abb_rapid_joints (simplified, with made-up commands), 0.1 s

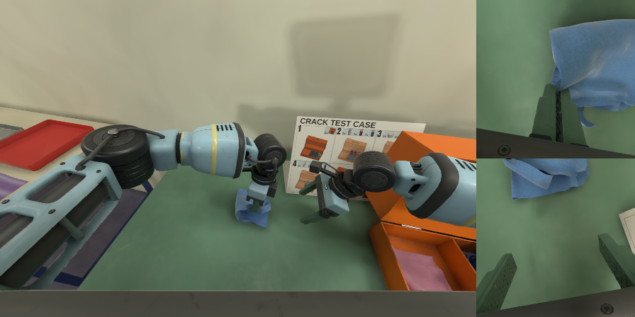R joints 93 65 -89 124 87 -59 -20, 403 -207 100, 11 42 -90, 97 -23 1, 90. L joints 104 0 -99 80 -82 87 -32, 404 -56 86, -19 9 -98, 90 -38 -21, 3. Torso joints 475. Base. Head 0 44. Camera 148 0 550, 72 0 -70, 0 -100 0
T_ROB_R: MoveAbsJ [93.3,65.2,-88.9,123.9,86.9,-59.1,-20.2], v10, fine, tool0;
T_ROB_R: g_MoveTo 89.8;
T_ROB_L: MoveAbsJ [103.8,-0.5,-99.3,80.4,-81.7,87.3,-32.5], v10, fine, tool0;
T_ROB_L: g_MoveTo 2.8;
Set_torso [475.5];
Set_base [0.0,0.0,0.0];
Set_head [0.1,44.0];

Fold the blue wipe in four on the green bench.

T_ROB_L: MoveAbsJ [103.8,-1.6,-99.1,79.9,-81.7,87.3,-31.8], v60, fine, tool0;
T_ROB_L: g_MoveTo 1.5;
Set_head [0.1,44.1];
